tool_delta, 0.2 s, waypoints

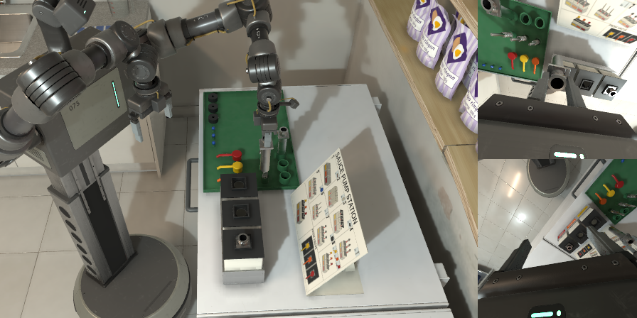R -235 892 944, 0 100 0, 58 0 82, 110. L 93 1082 1077, 1 100 0, 6 0 -100, 33. Base. Camera 1434, 0 74 67, 100 0 0

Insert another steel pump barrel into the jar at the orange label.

R501500500500500500500 L472547494500500500495 B500500500
